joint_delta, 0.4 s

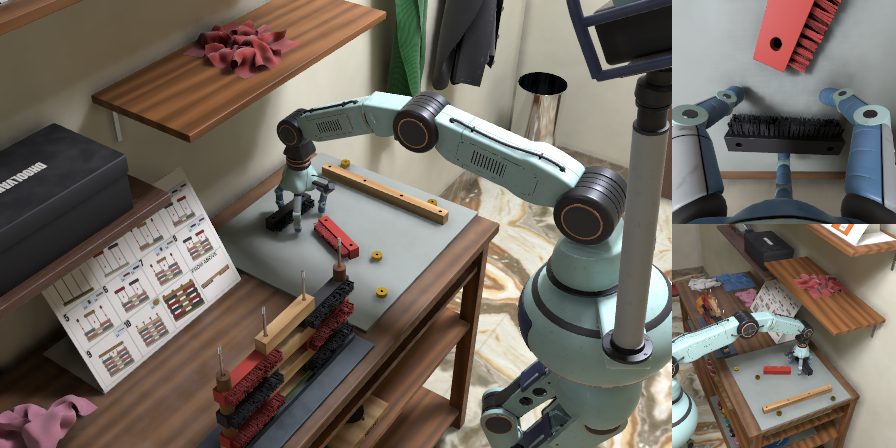R joints 24 66 44 4 63 -59, 611 -287 33, 0 0 -100, 84 55 1, 95, tips 0 -57 147, 45 26 147, -49 28 148. Torso joints 285. Base. Camera 287 1344 1289, 11 -78 -61, -99 -14 -1

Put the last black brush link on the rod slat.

R500500500500500500475t500513499i489493498m513493497
